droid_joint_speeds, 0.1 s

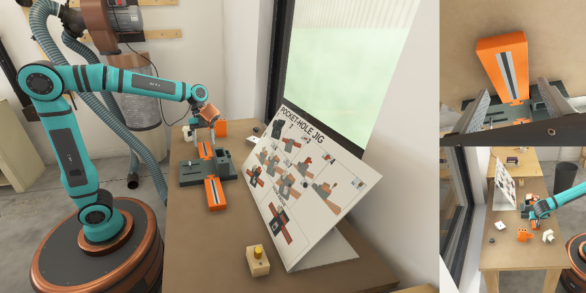R joints -24 -2 111 -31 79 108, 598 115 49, 12 -49 -86, 97 24 0, 70. Camera 684 -712 512, -2 86 -50, 100 0 -4

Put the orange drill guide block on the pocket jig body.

[-0.10, -0.10, -0.02, -0.04, -0.19, -0.57, 0.36]
